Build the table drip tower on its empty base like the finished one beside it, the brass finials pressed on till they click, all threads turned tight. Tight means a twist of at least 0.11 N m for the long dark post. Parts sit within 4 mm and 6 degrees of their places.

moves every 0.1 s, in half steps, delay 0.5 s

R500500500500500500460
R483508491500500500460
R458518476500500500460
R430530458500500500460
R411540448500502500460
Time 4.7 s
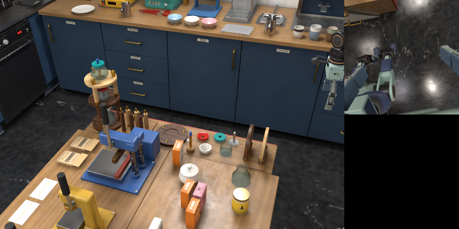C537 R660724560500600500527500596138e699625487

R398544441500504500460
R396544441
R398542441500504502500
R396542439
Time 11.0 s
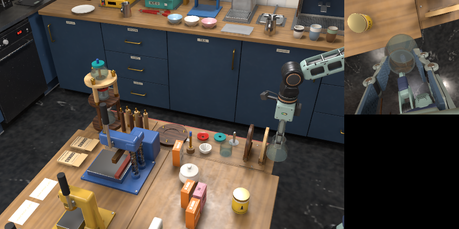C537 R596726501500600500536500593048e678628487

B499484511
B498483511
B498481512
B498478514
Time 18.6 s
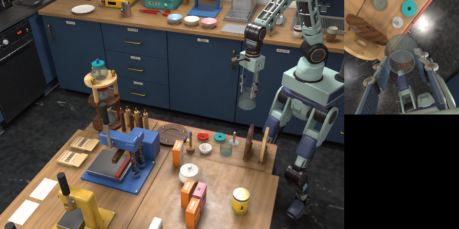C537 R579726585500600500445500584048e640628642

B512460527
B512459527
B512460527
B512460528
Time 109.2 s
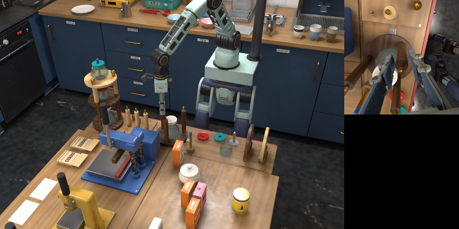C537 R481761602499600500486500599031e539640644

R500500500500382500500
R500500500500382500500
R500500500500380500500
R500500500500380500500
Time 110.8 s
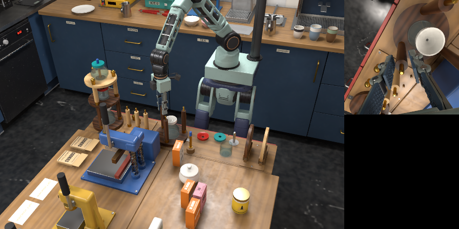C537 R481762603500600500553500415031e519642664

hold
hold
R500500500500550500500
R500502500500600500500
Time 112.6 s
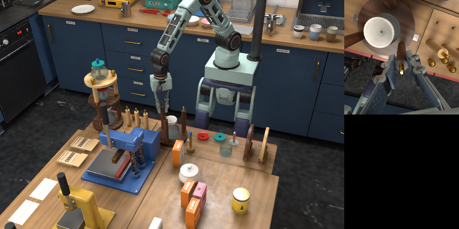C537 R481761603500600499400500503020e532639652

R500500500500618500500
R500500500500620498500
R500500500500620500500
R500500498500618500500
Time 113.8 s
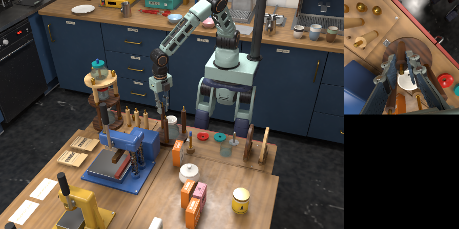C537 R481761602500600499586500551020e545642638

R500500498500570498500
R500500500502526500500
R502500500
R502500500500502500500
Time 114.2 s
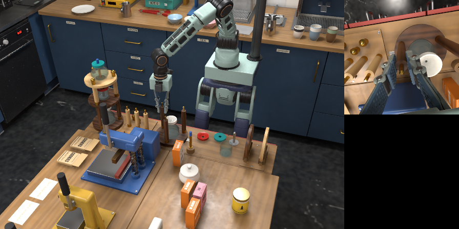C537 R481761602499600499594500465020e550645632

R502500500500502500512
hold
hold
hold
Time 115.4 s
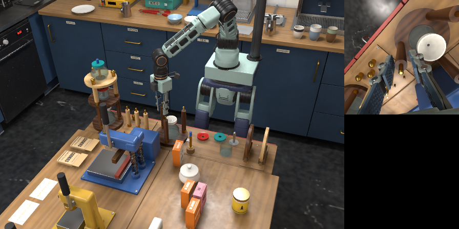C537 R481761602499600500562500422033e554648628

R581446460500400500500
R602466451502388500500
R615480445502382500500
R617490445500384500500
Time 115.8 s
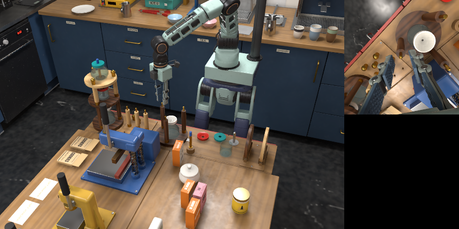C537 R482744602499600499567500426033e557642634

R617496445500384498500
R615500445500384498500
R613504443500384500500
R615508445500384500500
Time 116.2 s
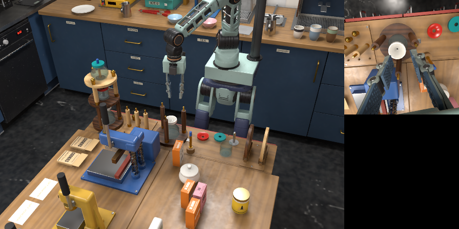C537 R501733593499600499600500493038e564634645

R615510445500386498500
R615514443500384498500
R615518445500382498500e524516472
R614520447500384498500
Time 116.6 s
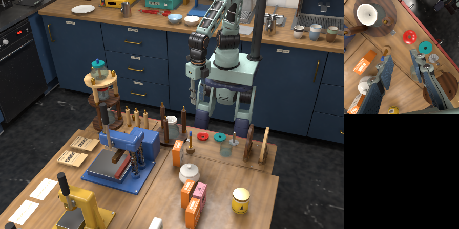C537 R526733580500600500568501573038e569631650

R615524445500384498500
R608526448498388500500
R585530460498410500500
R558528473500434498500
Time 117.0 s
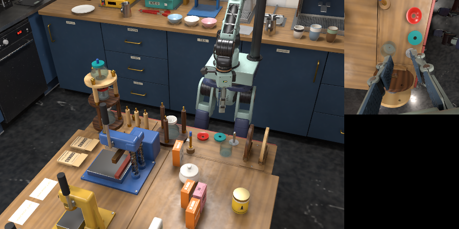C537 R551735568499600500487500599038e573632647

R529518485500464498500
R508506495498488498500
hold
hold
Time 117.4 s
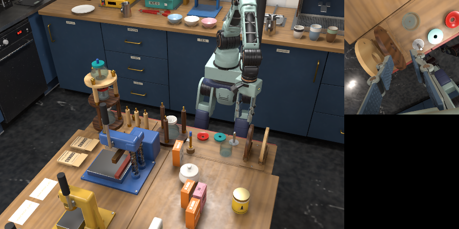C537 R575741556499600500417499556038e577638639

hold
hold
R498520500
R498540500
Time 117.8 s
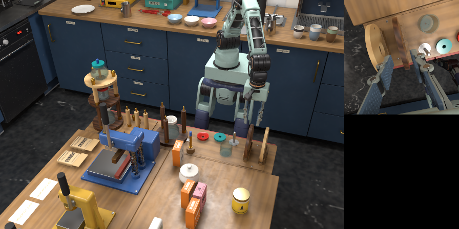C537 R581744553500600500406500535038e579641635

R498552500
R500550498
R500548500
R500538500
R500520500
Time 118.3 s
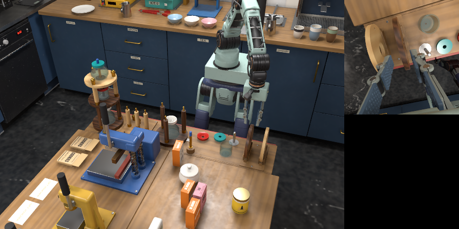C537 R581745553500600499407500536038e578641634

R500506500
hold
R500500500500500500462
hold
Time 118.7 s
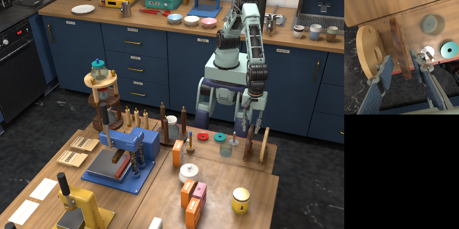C537 R580756553500600500407500536038e579644630

hold
hold
hold
hold
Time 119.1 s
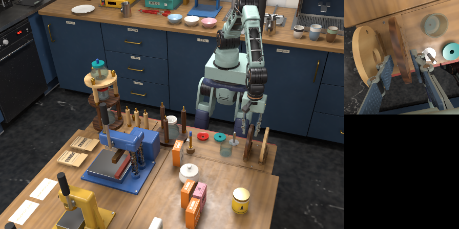C537 R580759553500600499407500536037e579645629

hold
hold
R500460500
R498420502502500502500
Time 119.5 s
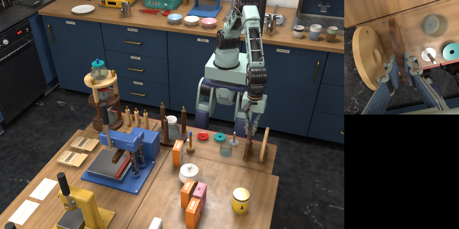C537 R580759553500600499407500536011e579645629

R484396505505500512500
R467396513508500525500
R442412523513500537500
R417428534518500549500
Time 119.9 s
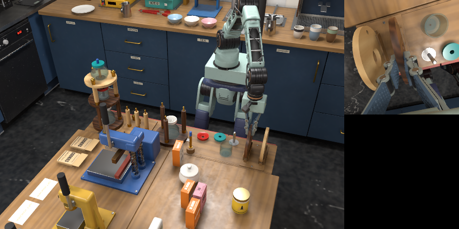C537 R580757553500600500407500536011e579644631

R397456542521500556500
R388476544524500564500
R384494547526500568500
R384504545527500572500
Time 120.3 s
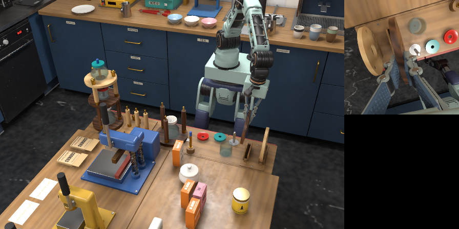C537 R576737555488599504407487535011e580640635

R384516545527500574500
R390524544524500570500
R392532544524500566500
R394540544522500560500
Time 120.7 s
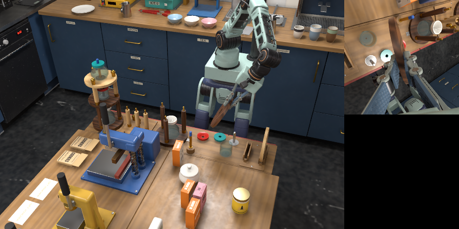C537 R554728565448583519422445530011e586642635

R401554539519500551500
R415562534516498541500
R438562526511498529500
R465552515507500515500
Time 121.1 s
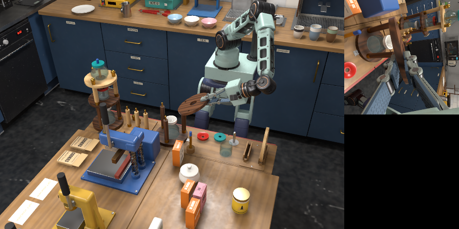C537 R529732575415541533462409516011e595652626

R487530507503500506500
R496512504
hold
hold
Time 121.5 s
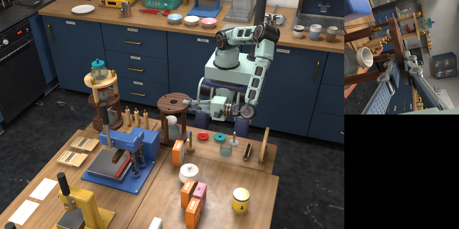C537 R510743583407505536496400502011e600673613

hold
R498502500502500502500
R498506498
R500510498
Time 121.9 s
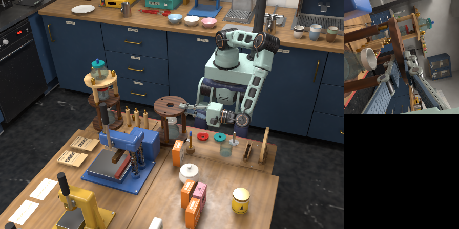C537 R507749584407500535500400501011e600682609

R500510500
R500508500500500502500
R500508500
R500510500
R500510500
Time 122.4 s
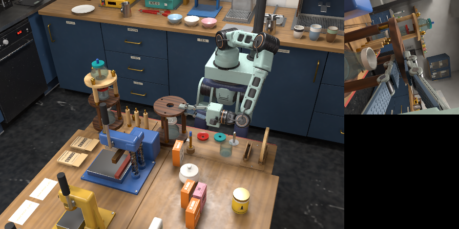C537 R507749584407499535501400500011e600683609

R500510500
R502510500
R502510500
R500510500
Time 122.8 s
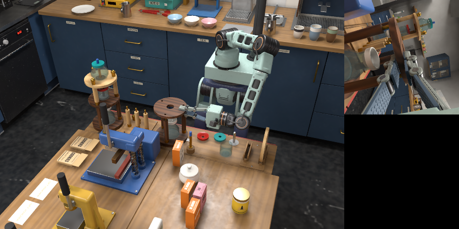C537 R507751584407499536501400500011e600685608

R500510500
R500510500
R500508500
R500506502
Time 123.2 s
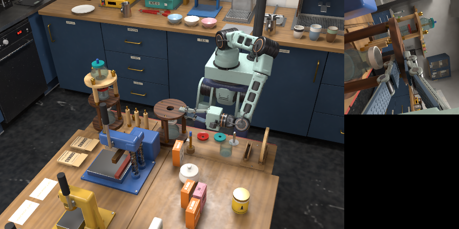C537 R507754584407499536501400500011e600687607

R500504502
R500500500
hold
hold
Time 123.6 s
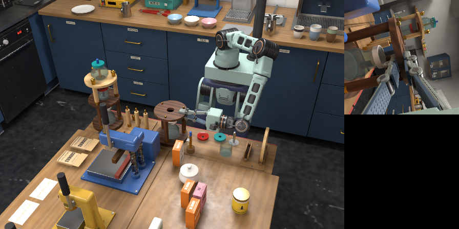C537 R507756584407499536501400500011e600689607

hold
hold
hold
R500500500500500500519
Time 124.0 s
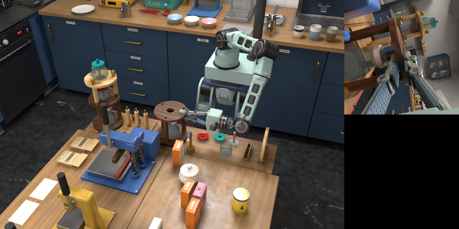C537 R507756584407499536502400500011e600689607

hold
hold
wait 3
R539500486
R580502471497500492500
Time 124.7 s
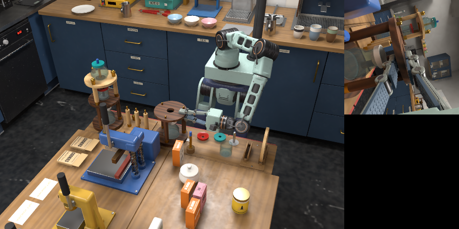C537 R507756584407499536501400500022e600689607

R593504459490496461500
R584504456483490427540
R582508452479488407540
R584514448479488404540
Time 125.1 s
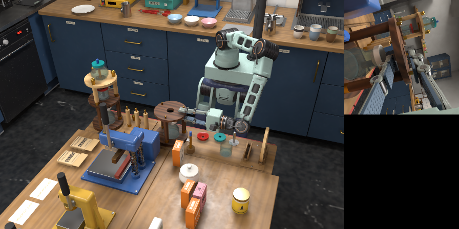C537 R510756583407499536501400500030e601690607

R583520442479488404535
R583524440477488404500
R579528443477488406500
R573530445480488409500
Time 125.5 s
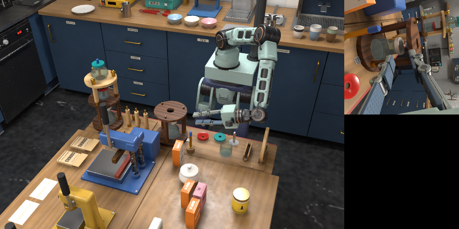C537 R527758574411536529465407508036e601674613

R552530457483492429500
R531528471487494451500
R517520486494498474500
R506508495497500490500
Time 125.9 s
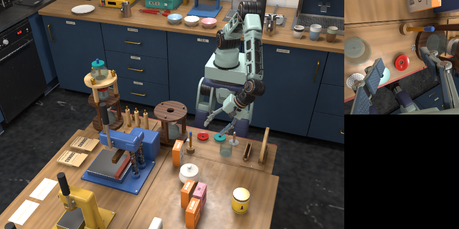C537 R545763562455589512412454513076e581651624

hold
hold
hold
hold
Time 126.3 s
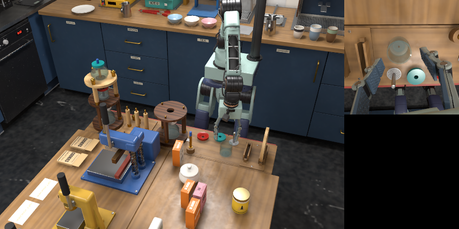C537 R555769554498600501401498510076e561648626

R500528502
R500554502
R498562500
R498552500
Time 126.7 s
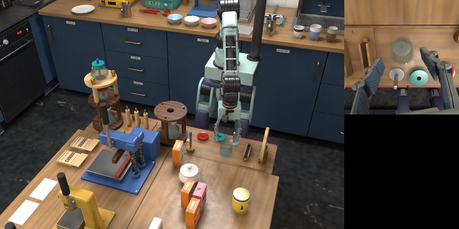C537 R555769554500600500401500510076e559648626

R500530500
hold
R500500500
R500500502500500500476
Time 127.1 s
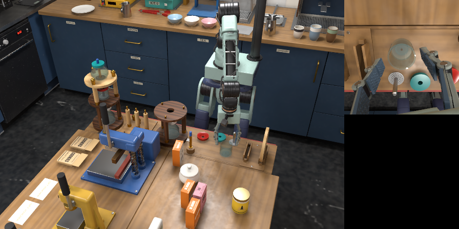C537 R555777554500600500401500510076e559651624

R500500500
hold
hold
R500500500500500500494
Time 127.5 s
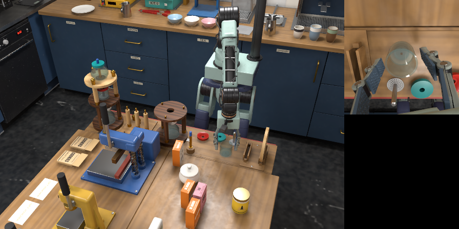C537 R555782554500600500401500510076e559655620

hold
hold
R500488500
R498470502
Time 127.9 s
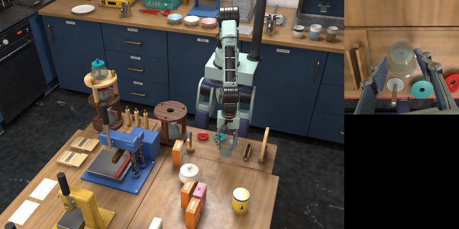C537 R555782554500600500401500510056e559654620

R485436509
R468406519
R446392529
R429400539
R416408546
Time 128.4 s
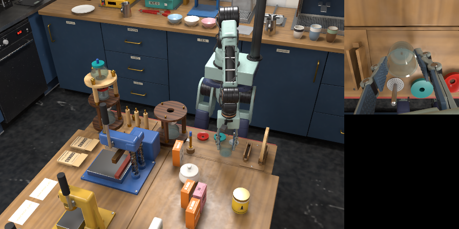C537 R555781554500600500401500510056e559654621

R408416551
R401426555
R399436555
R393446558
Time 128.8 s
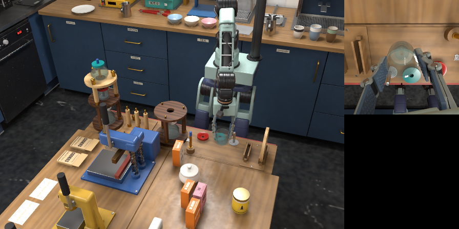C537 R546761559500600499401500510056e555642635

R389458560
R385474561
R389488558
R414510546
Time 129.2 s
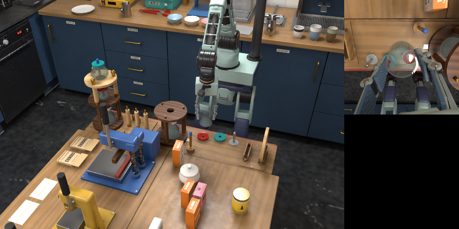C537 R529745569500600499401500510056e552636645

R441524532
R471520515
hold
R502500500
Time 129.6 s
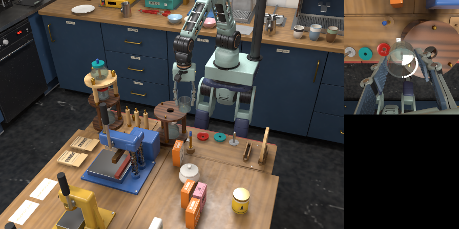C537 R505735583500600500401500510056e546633653

hold
hold
R500502498
R502506498
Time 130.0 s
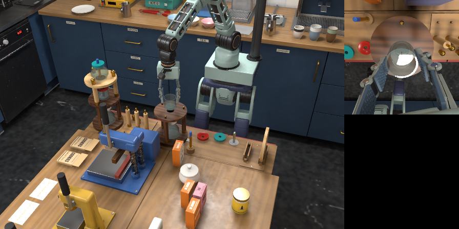C537 R491739590501600500401501510056e541634654

R502510500
R502510500
R500510500
R500510500
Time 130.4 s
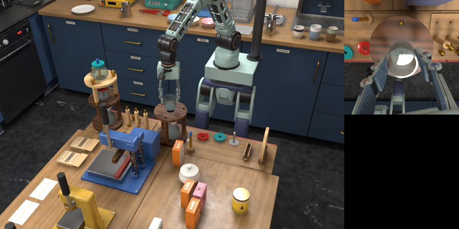C537 R491739590500600500401500510056e541634654

R500510500
R500508500
R500508500
R500508500
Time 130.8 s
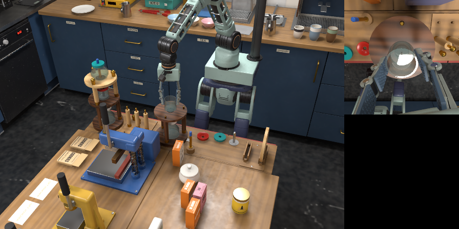C537 R492741590500600500401500510056e541635653

hold
R500500500
hold
hold
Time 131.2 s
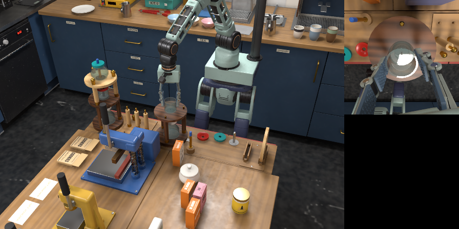C537 R491743590500600500401500510056e540635653

hold
hold
hold
R500500500500500500516
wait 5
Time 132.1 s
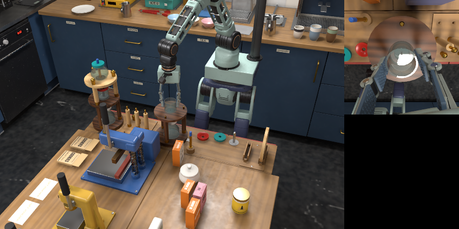C537 R491744590500600500401500510057e540635652

R500466500
R504436500
R528440495
R555464491500500500460
R591494484500500500460
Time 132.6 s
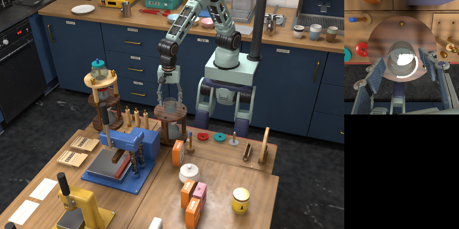C537 R491744590500600500401500510072e540635652

R617516479500500500460
R629534478502500500464
R626544476
R622554477
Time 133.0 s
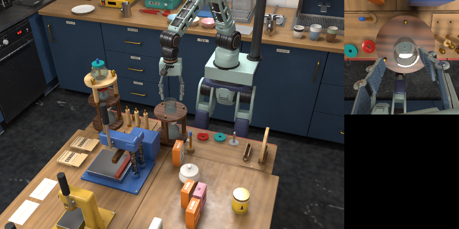C537 R495733589500600500401500510072e543633655

R621560479
R617562479
R613566480
R611572480
